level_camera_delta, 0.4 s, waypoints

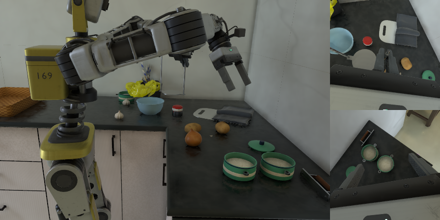R 240 151 765, 44 82 -37, -65 0 -76, 110. L 106 151 1213, 34 71 61, 87 0 -49, 6. Base. Camera 478, 1 31 95, 100 -3 0

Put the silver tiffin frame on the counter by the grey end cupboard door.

R499500500 L499500500500500500494 B499500490
